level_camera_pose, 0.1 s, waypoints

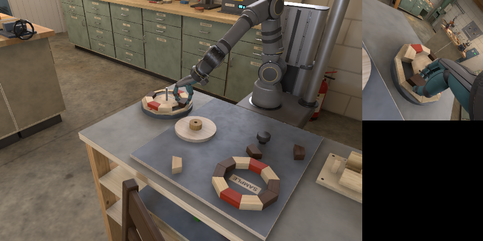R 15 496 902, 0 100 -1, -94 0 34, 23, tips 13 21 104, 17 56 105, 3 57 105. Base. Camera 535, 1 55 84, 100 -1 0
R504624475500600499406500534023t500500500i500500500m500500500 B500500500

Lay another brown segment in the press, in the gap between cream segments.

R504624476498600499406499534022t500499500i500501500m500501500 B501500500
